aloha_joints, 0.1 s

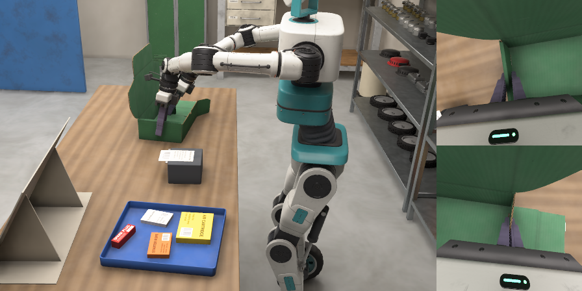R joints 72 35 -89 88 -129 66 -117, 602 -172 19, 45 -1 -89, -2 -100 0, 2. L joints 92 9 -114 69 -92 70 -119, 573 80 41, 18 12 -98, -1 -99 -13, 15. Torso joints 386. Base. Camera 59 1769 868, 15 -88 -45, -98 -18 2
[1.613, 0.163, -1.984, 1.203, -1.606, 1.228, -2.083, 0.12, 1.252, 0.604, -1.562, 1.543, -2.247, 1.155, -2.036, 0.02, 0.386, 0.000, 0.000, 0.000]

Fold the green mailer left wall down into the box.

[1.608, 0.141, -1.994, 1.185, -1.613, 1.241, -2.079, 0.07, 1.244, 0.604, -1.567, 1.538, -2.257, 1.142, -2.033, 0.00, 0.386, 0.000, 0.000, 0.000]
